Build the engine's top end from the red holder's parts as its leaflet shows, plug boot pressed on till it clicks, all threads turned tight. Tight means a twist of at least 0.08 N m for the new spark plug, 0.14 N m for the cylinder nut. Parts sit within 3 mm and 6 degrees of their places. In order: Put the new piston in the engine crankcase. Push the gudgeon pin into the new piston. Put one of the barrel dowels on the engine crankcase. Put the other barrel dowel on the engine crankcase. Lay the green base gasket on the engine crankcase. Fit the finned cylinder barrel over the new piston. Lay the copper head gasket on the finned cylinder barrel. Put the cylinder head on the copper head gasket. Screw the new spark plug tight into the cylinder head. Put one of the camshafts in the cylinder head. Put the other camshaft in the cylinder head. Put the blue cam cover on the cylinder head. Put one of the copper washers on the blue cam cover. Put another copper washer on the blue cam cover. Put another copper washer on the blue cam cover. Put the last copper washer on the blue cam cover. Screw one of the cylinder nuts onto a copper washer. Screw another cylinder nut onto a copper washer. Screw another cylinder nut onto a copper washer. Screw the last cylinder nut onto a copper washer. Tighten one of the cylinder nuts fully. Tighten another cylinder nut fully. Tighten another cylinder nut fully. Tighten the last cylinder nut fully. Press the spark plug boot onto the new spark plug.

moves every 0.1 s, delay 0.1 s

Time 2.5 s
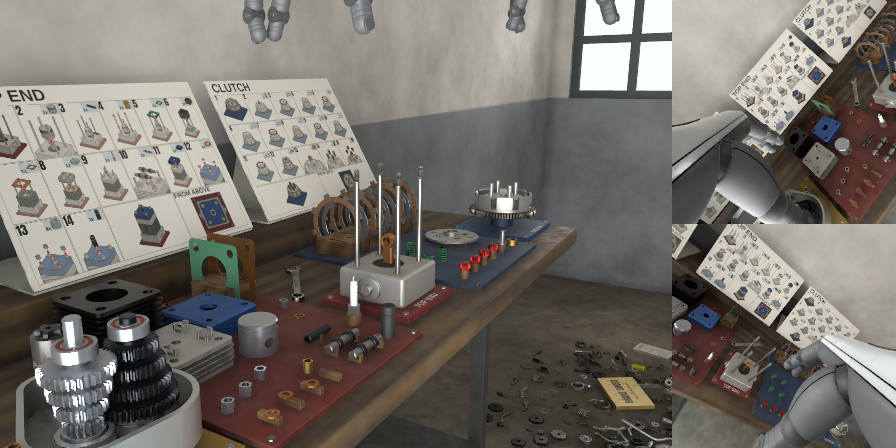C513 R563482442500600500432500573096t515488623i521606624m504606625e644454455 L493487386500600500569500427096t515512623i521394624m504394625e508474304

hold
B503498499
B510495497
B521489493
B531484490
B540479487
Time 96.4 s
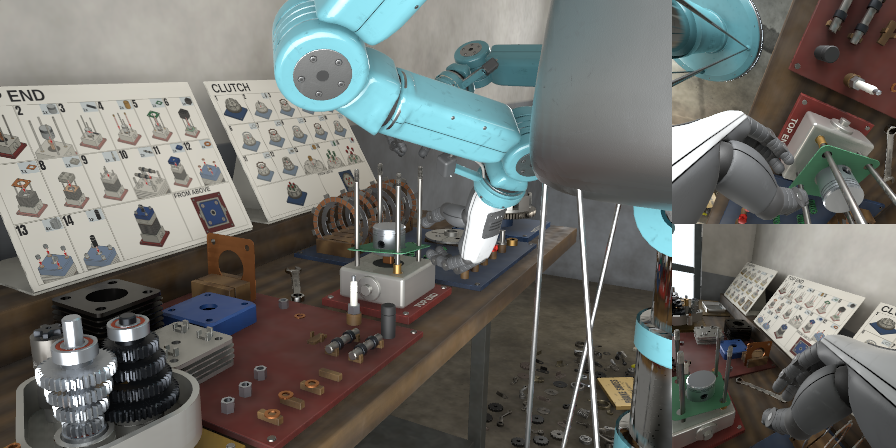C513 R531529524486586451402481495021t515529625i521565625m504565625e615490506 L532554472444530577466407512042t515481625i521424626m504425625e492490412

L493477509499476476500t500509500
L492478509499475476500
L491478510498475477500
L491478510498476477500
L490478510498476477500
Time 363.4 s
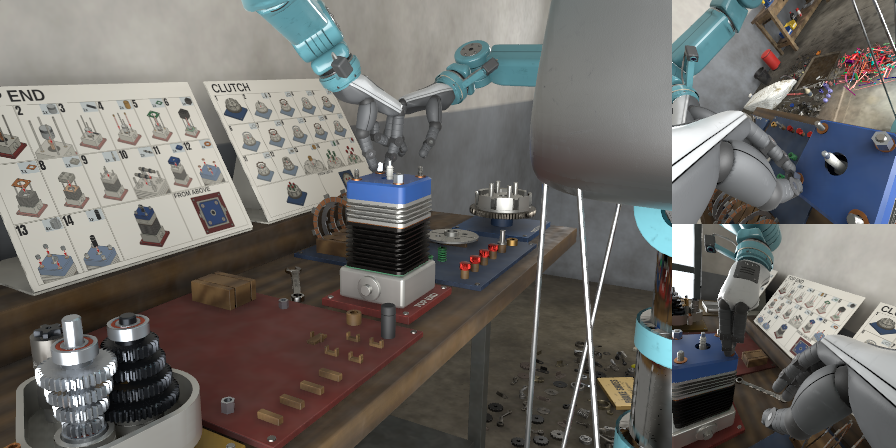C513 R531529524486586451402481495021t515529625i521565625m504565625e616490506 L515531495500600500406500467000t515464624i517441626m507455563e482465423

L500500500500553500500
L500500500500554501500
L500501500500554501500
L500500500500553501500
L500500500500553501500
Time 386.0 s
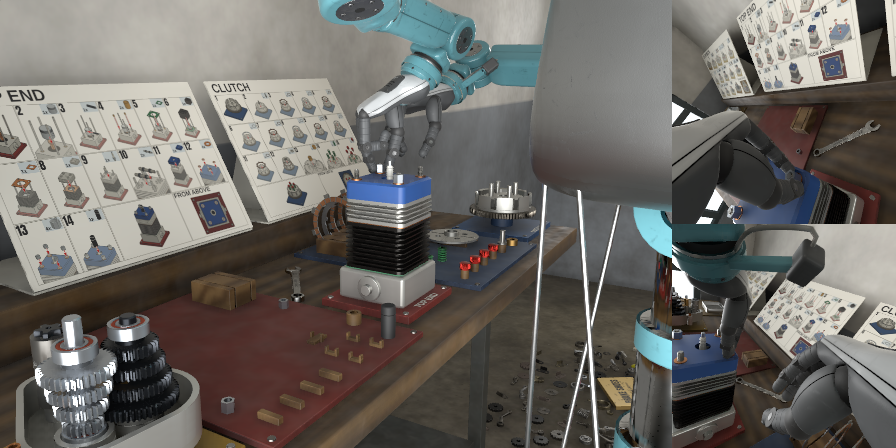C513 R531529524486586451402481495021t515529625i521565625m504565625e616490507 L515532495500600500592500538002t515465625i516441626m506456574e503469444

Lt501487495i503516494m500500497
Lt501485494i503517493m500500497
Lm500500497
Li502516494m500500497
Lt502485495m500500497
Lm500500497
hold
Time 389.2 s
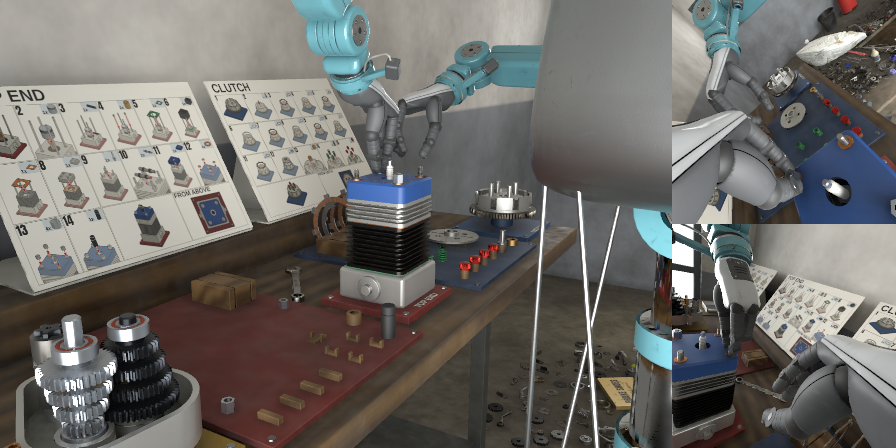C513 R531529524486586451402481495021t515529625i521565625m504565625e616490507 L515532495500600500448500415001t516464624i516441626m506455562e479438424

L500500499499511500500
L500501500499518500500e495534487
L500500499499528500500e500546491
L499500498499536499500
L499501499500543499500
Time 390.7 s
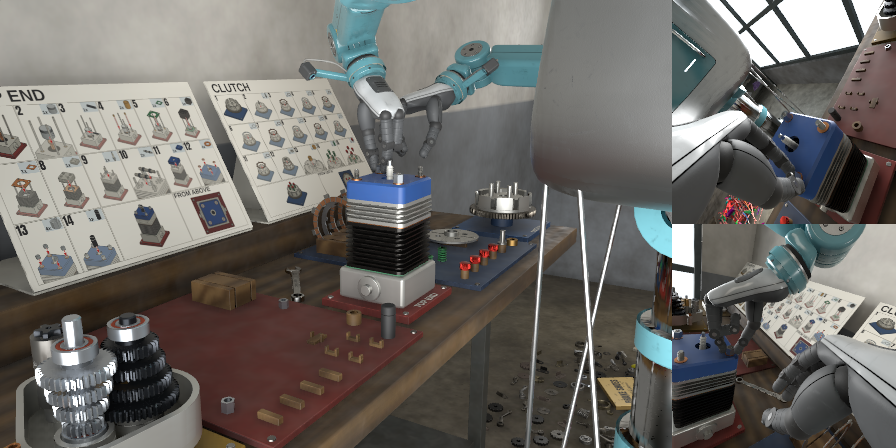C513 R531529524486586451402481495021t515529625i521565625m504565625e616490507 L515532495501600500451501587001t517465625i516442626m506455562e516463454

hold
L499500500
hold
Lt500487496i502514495
L499500500500498500500t500495498i501506498
L499500500500495500500t500501500i500499500
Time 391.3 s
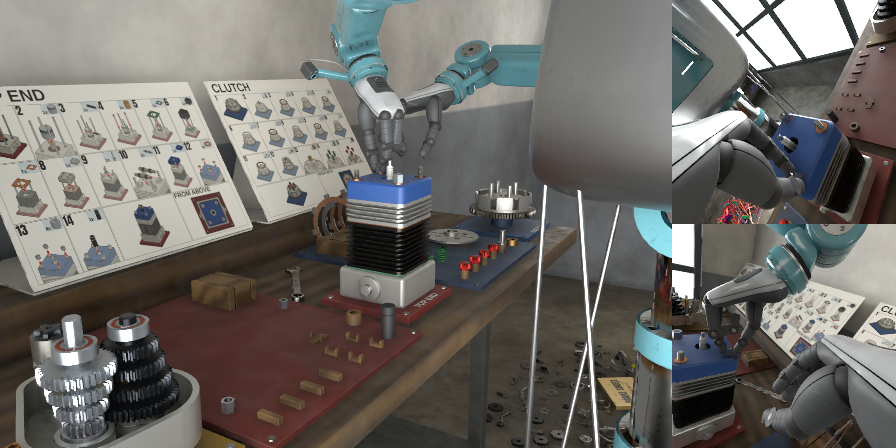C513 R531529524486586451402481495021t515529625i521565625m504565625e616490507 L515532495500600500451501587001t517465625i516442626m506455562e517463454

L499500500500489501500
L498500500500482501500t501501500i500498500
L498500500501470500500t501502500i500498500
L499501500501458500500t500504500i499496500m500500501
L500501500500451500500t499505500i499493500m500500502e450501464
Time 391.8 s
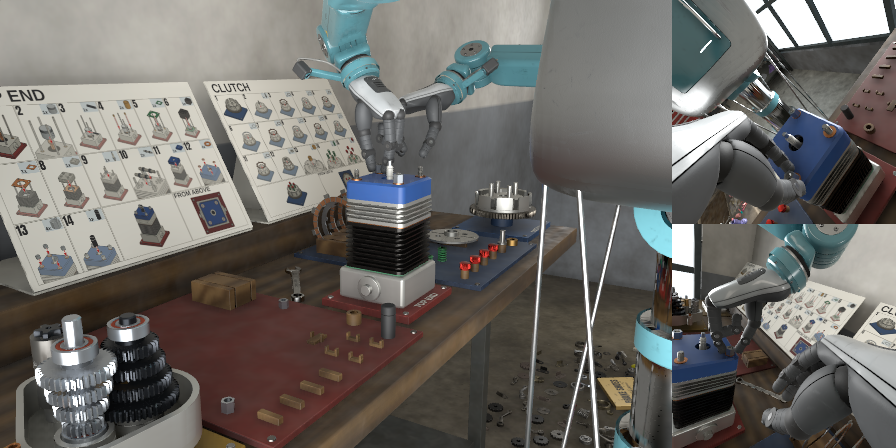C513 R531529524486586451402481495021t515529625i521565625m504565625e616490507 L514532495499600500423500564006t517468625i516440626m506455562e503463447

L500500500500449499500i499492500m500501507
L501500500501450499500t499502500i499493500m500501505
L501500500501450500500t499501500m500501507e462499454
L500500500501449500500i499499500m500500505
L500500499501450499500m500500505e473490460
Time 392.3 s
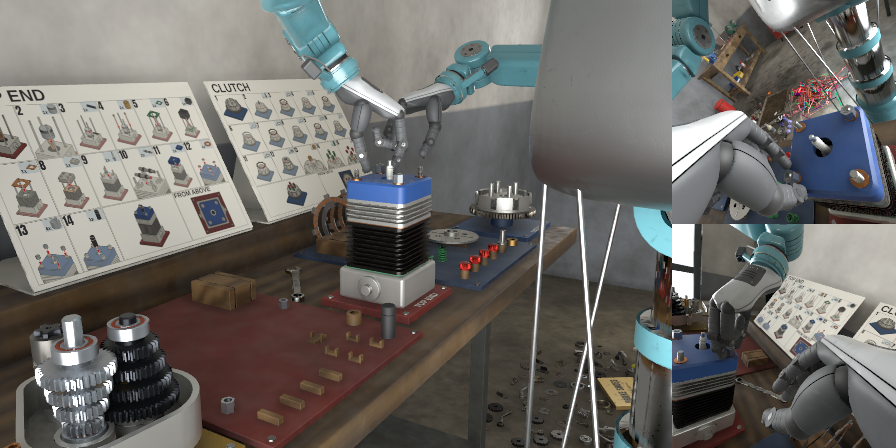C513 R531529524486586451402481495021t515529625i521565625m504565625e616490506 L514532495499600499403498477013t516472625i515432625m506456570e482463424

L501500499501457499500i500502500m500500502
L501500500501465499500i500503500m500500502e488480485
L501500501500469500500
L501494500500476499500
L501483500500487499500
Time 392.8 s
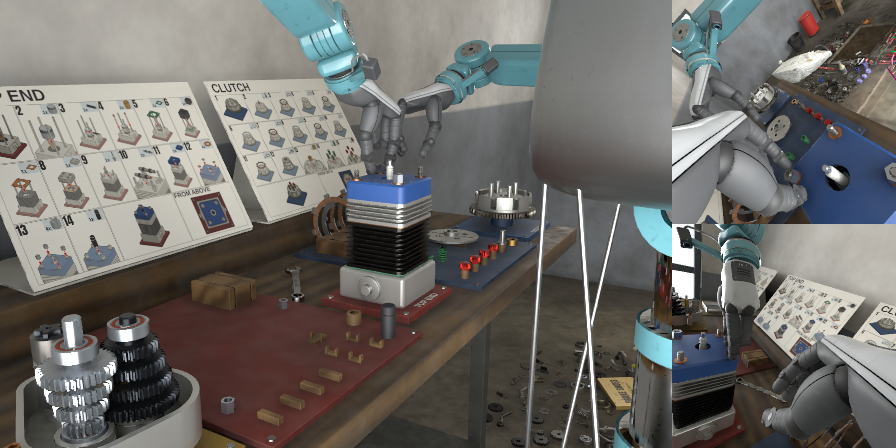C513 R531529524486586451402481495021t515529625i521565625m504565625e616490506 L515532495499600499441499420012t516472625i515434626m506457574e475453416

L500480499
L500488500
hold
hold
hold
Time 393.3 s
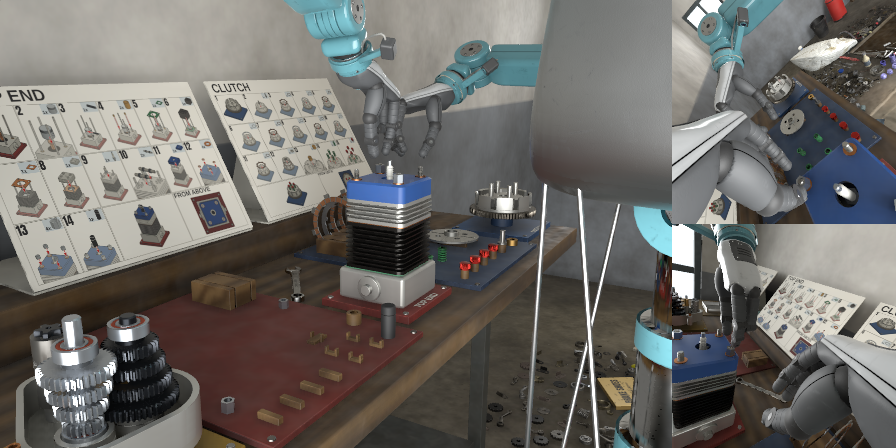C513 R531529524486586451402481495021t515529625i521565625m504565625e616490506 L515526495500600499446499416012t516472625i515434626m506457574e475449415

R500501500 L500501500
Re499496499 Le501497501
Re497490498 L500501500e502494502
Re495484497 Le503493502
Re494481497 Le504493502
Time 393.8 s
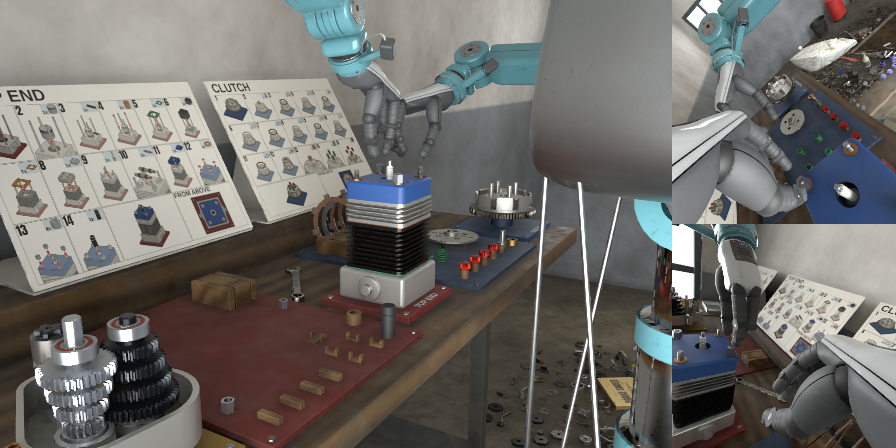C513 R531529524486586451402481495021t515529625i521565625m504565625e614486506 L515526495500600499446499416012t516472625i515434626m506457574e475448416

Re493479497 Le504493502
Re493480497 L500500500e504494501
R500500500e493483498 Le503494501
R500499500e496489499
hold
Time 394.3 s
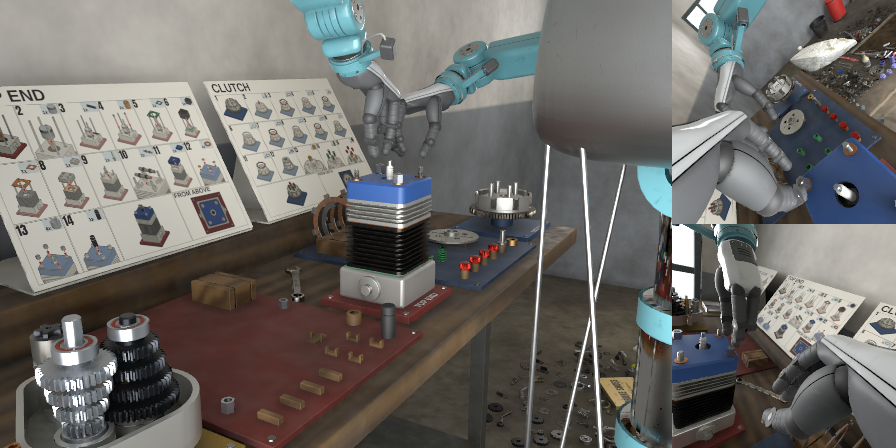C513 R531529524486586451402481495021t515529625i521565625m504565625e611476505 L515526495500600499446499416012t516472625i515434626m506457574e477444417

R500500500
hold
hold
hold
Le500506497
Le500516491
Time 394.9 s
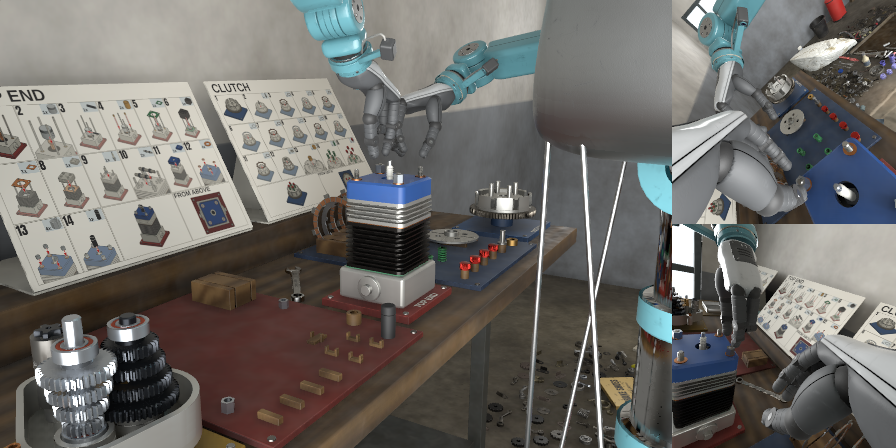C513 R531529524486586451402481495021t515529625i521565625m504565625e611476505 L515526495500600499446499416012t516472625i515434626m506457574e477445416

Le501523488
Le502525488
Le504526489
Le505525490
Le507524491
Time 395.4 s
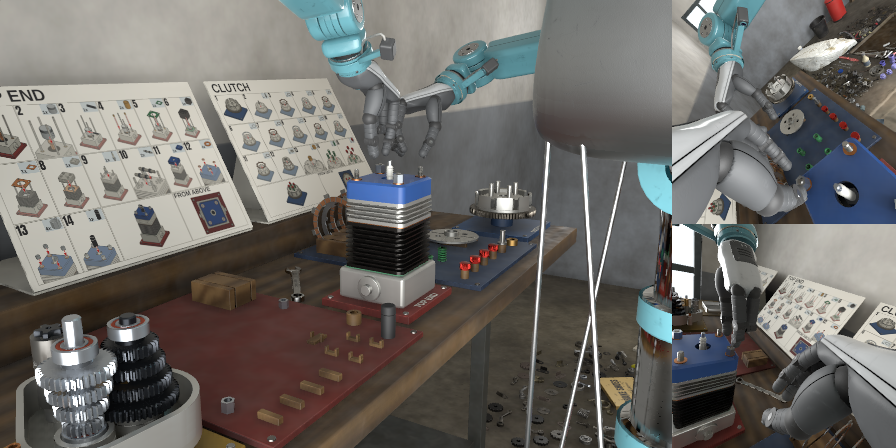C513 R531529524486586451402481495021t515529625i521565625m504565625e611477505 L515526495500600499446499416012t516472625i515434626m506457574e479458410

Le508524491
Le510524492
L500500500e511524493
Le513524494
Le512521496
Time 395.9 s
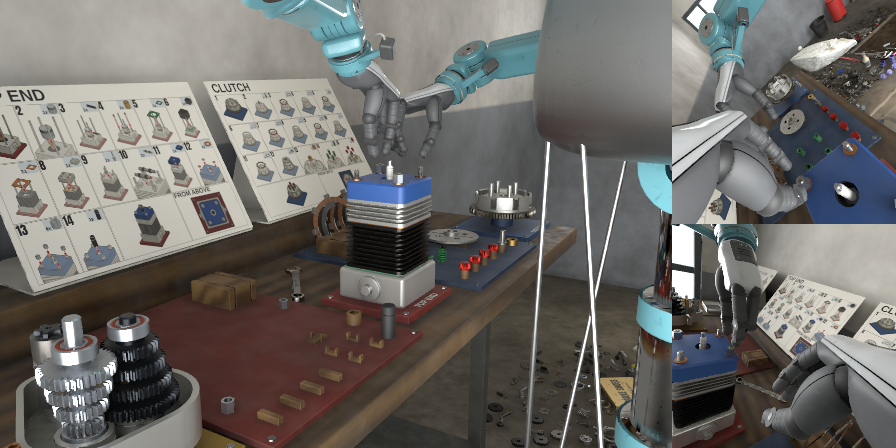C513 R531529524486586451402481495021t515529625i521565625m504565625e611476505 L515526495500600499446499416012t516472625i515434626m506457574e484471406

hold
hold
hold
hold
L499499499501500500500t499499500i500501500
L498498496501498500500
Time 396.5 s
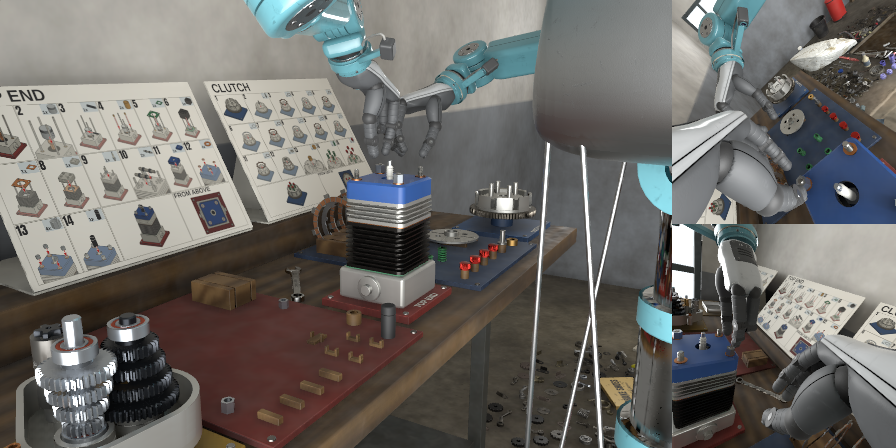C513 R531529524486586451402481495021t515529625i521565625m504565625e611477505 L515526495500600499446499416012t516472625i515434626m506457574e486474406

L491496481501489499500
L483495465500480500500
L479495454500475500500
L478497452500472500500
L478503452500471499500
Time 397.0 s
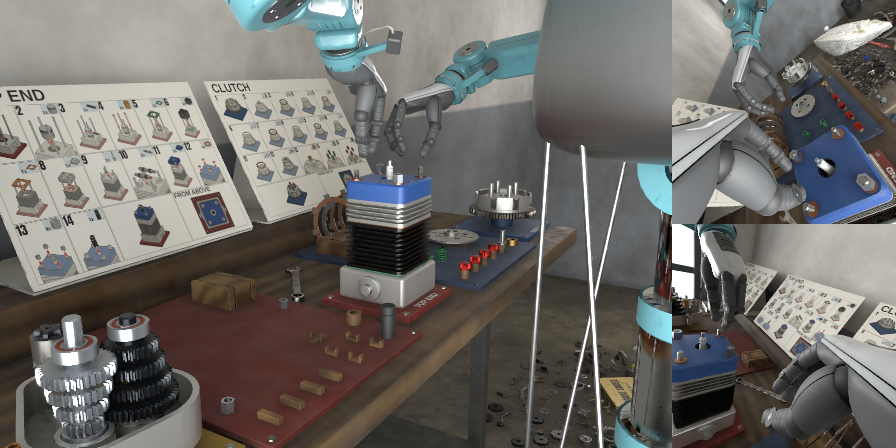C513 R531529524486586451402481495021t515529625i521565625m504565625e611477505 L507524479500600501474500403011t515471625i515435626m506457574e481472383

L478510453500471499500
L479518455499472500500
L480524457499472500500
L480527458500472500500
L480527458500472500500
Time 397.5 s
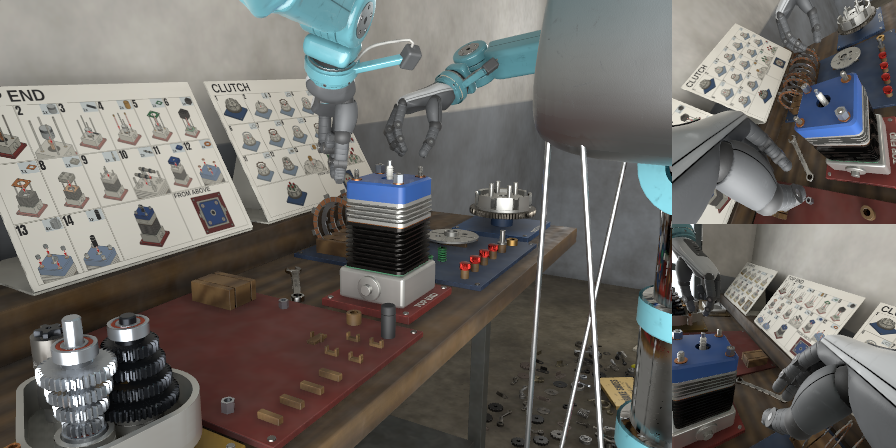C513 R531529524486586451402481495021t515529625i521565625m504565625e611477505 L496532454500600500527500404011t515471625i515435626m506457574e484469359

L480527458500472500500
L480528458500472500500
L480528458500472500500
L480528458499472500500
L481528459499472500500
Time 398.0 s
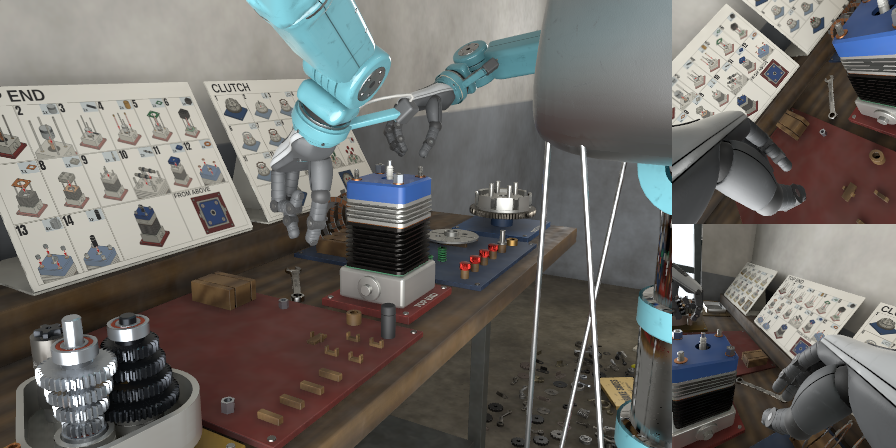C513 R531529524486586451402481495021t515529625i521565625m504565625e611477505 L485547431501600501571500430011t515471625i515435626m506457574e491468347

L481527459500472500500
L480527458500472500500
L481527458500473500500
L482525461499474501500
L483523465499476501500
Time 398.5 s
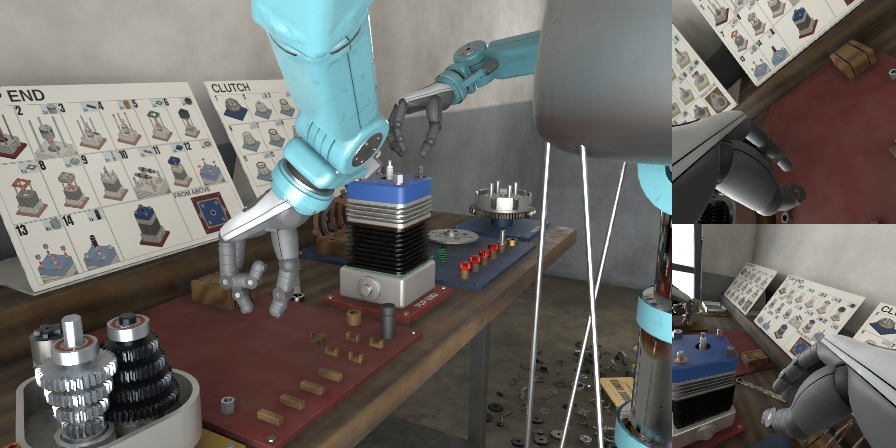C513 R531529524486586451402481495021t515529625i521565625m504565625e611477505 L475561409501600501597499474011t515471625i515435626m506457574e499472341

L487519472500481500500
L490514478500486500500e505504500
L494508488500492500500
hold
L500500500
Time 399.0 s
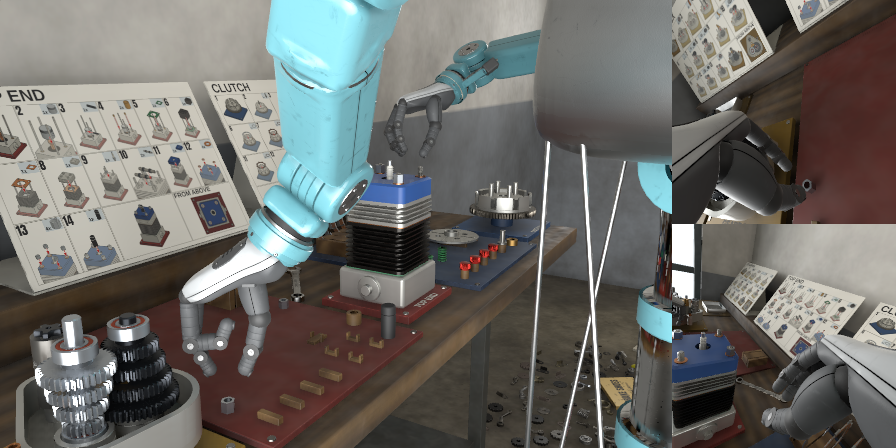C513 R531529524486586451402481495021t515529625i521565625m504565625e611476505 L469569397501600501600499501011t515471625i515435626m506457574e502474341

hold
hold
hold
L500511500
L499522500
L500524501500501500500
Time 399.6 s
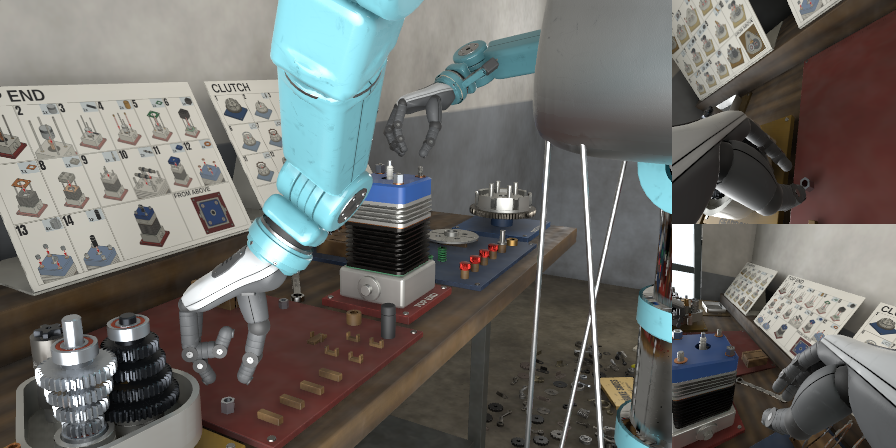C513 R531529524486586451402481495021t515529625i521565625m504565625e611476505 L469574397500600501600500501011t515471625i515435626m506457574e504478342

L500519500
L500511500
L500504500
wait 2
Lt501494500i501505500
hold
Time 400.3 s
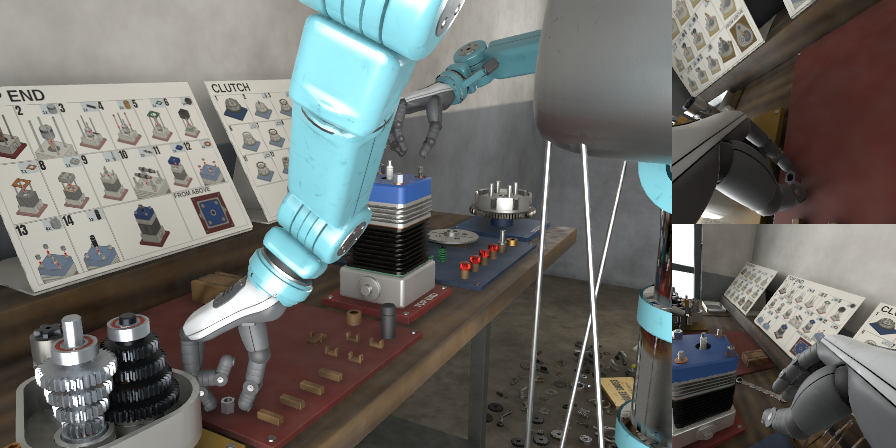C513 R531529524486586451402481495021t515529625i521565625m504565625e611476505 L469578397500600501600500500011t515471625i515435625m506457574e506481344

Li501506500
Lt500493500i500506500
Li501507500
Li501507500
Lt500494498i501507498
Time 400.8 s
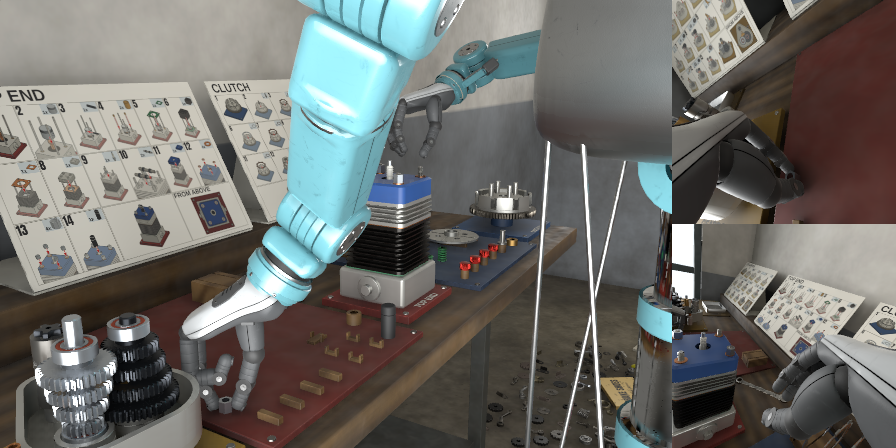C513 R531529524486586451402481495021t515529625i521565625m504565625e611476505 L468578397500600501600500500002t515465626i515440627m506456574e506481344

Lt501490496i502511496m500500497
Lt502485494i503515493
Lm500500497
Lt501486495i502516494m500500497
Li502516495m500500497
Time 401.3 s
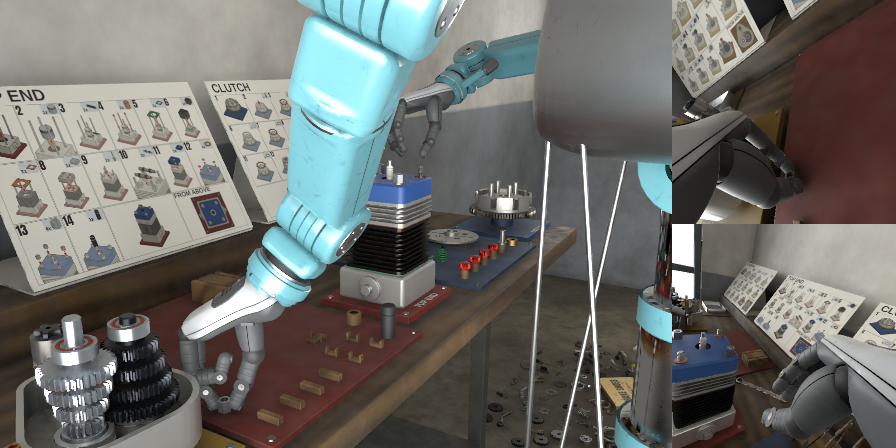C513 R531529524486586451402481495021t515529625i521565625m504565625e611476505 L468578397499600501600501500000t515463624i516441626m506456571e506481344

Lm500500497
hold
Lm500500497
L502497500
L503486502
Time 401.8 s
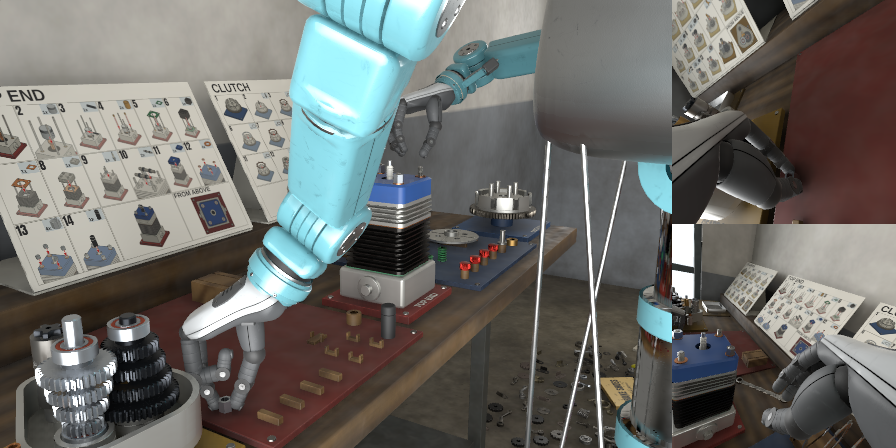C513 R531529524486586451402481495021t515529625i521565625m504565625e611476505 L469578397500600501600500500000t515463624i516441626m507456567e506481344

L505475511m500500497
L510470523e491493501
L514470532500501500500e493500507
L516472538m500499498e497508512
L518473540500501500500
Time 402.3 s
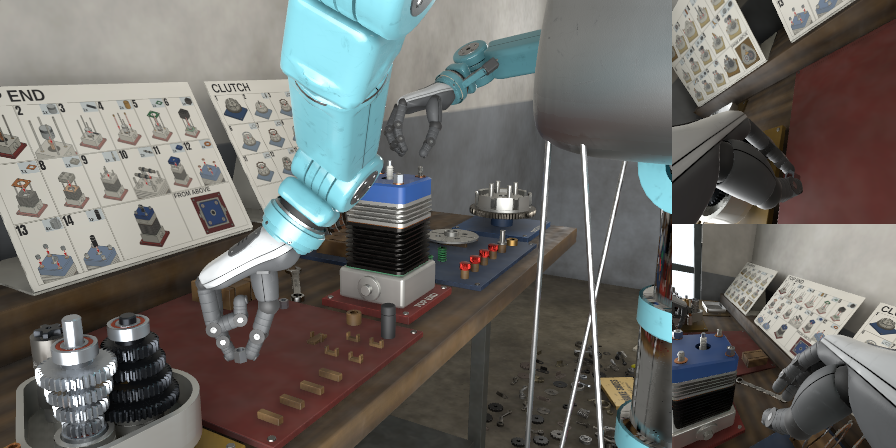C513 R531529524486586451402481495021t515529625i521565625m504565625e611476505 L474565408500600501600500499000t515464624i516441626m507456564e503479345

L518472540
L518472540500501500500
L517473541
L517473541500501500500
L518473541e502516535
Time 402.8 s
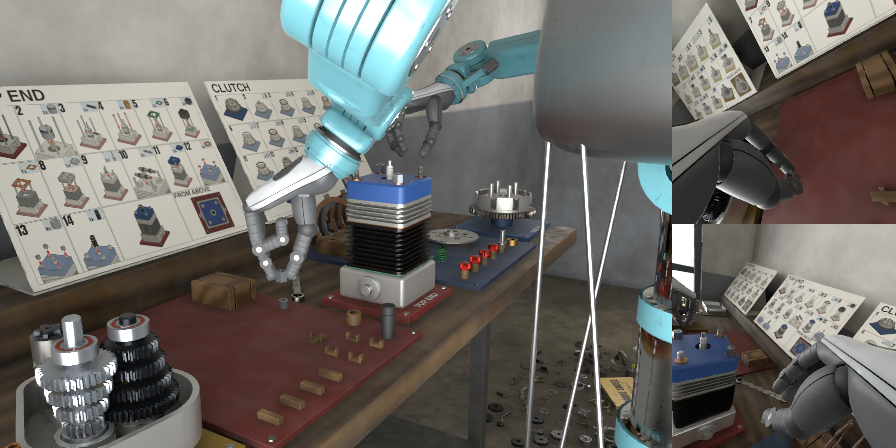C513 R531529524486586451402482495021t515529625i521565625m504565625e611476505 L483550430500600501600500498001t515464624i516441626m507455562e505489359

L518473540500501499500
L517473540
L518473540500501500500
L518472541
L518474541500501500500
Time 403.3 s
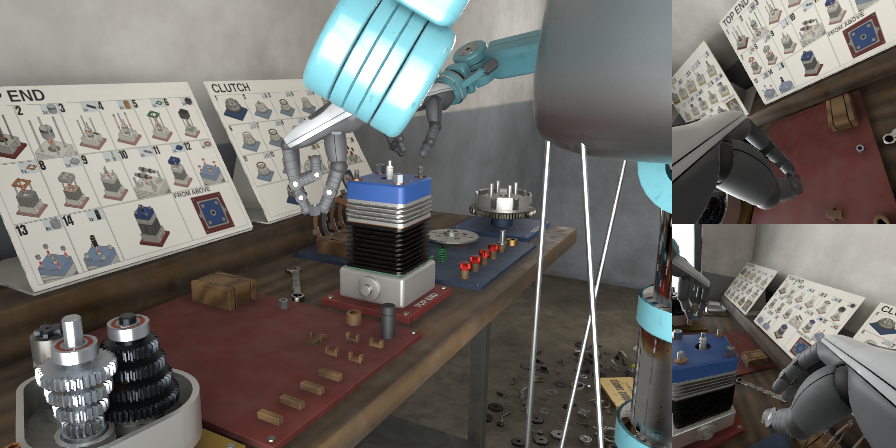C513 R531529524486586451402482495021t515529625i521565625m504565625e611476505 L493535452500600501600500496001t515464624i516441626m507455562e507496381

L518477542500502500500
L518483542t503486496i503516494e507499548
L518491540
L516498535500501500500
L512503528
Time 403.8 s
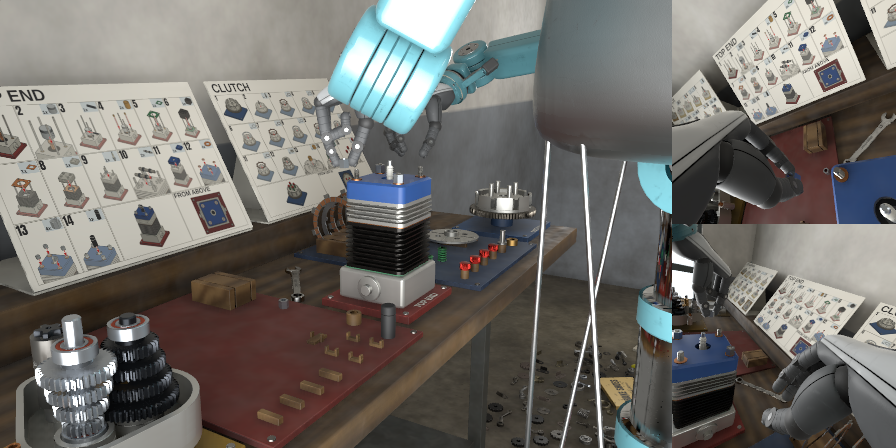C513 R531529524486586451402482495021t515529625i521565625m504565625e611476505 L502526474500600500600500494001t516464625i516442626m507455562e512496405

L508504518
L503502508
hold
hold
hold
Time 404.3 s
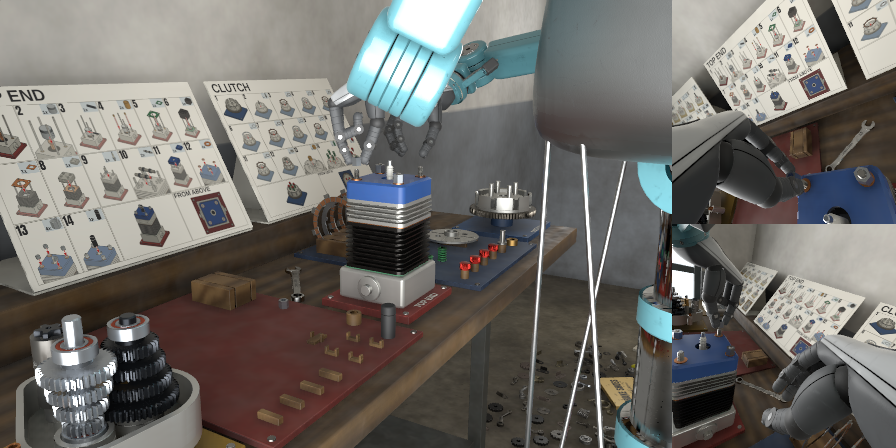C513 R531529524486586451402481495021t515529625i521565625m504565625e611476505 L505527481500600500600500494001t516464625i516442626m507455562e515496409

L500501499
L500503499
L500505499
L500505500
L500505500
L500504500
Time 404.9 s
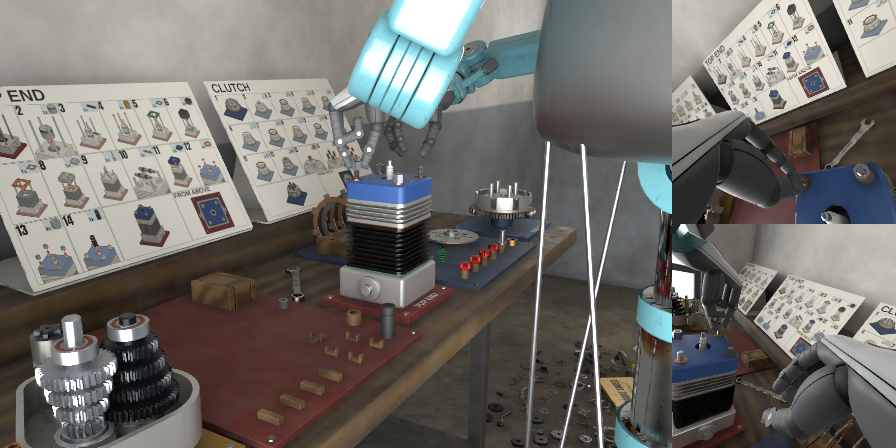C513 R531529524486586451402481495021t515529625i521565625m504565625e611476505 L505529480500600500600500494001t516464625i516442626m507455562e515497409

L500504500
L500505500
L500504500
hold
hold
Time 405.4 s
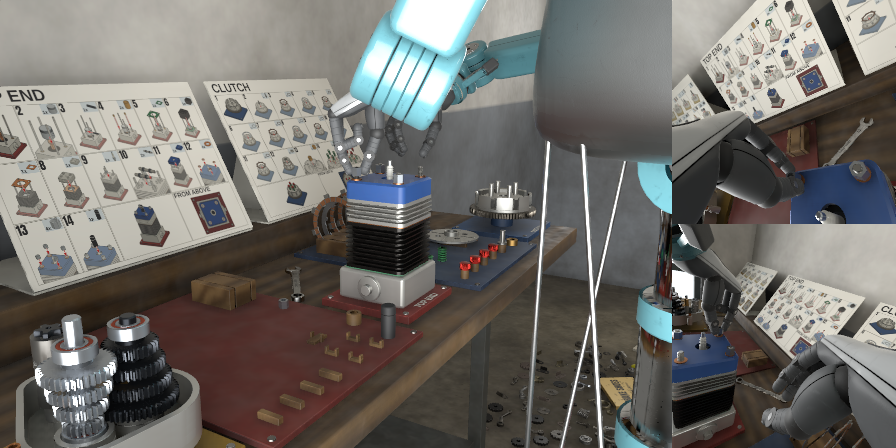C513 R531529524486586451402481495021t515529625i521565625m504565625e611476505 L505531480500600500600500494001t516465625i516442626m507455562e515497408

L500501500500504500500t501482494i502516494
L501501500500509500500i502517494
L501501500500517500500
L500501499500526500500i503518493e479495480
L500501499500538500500
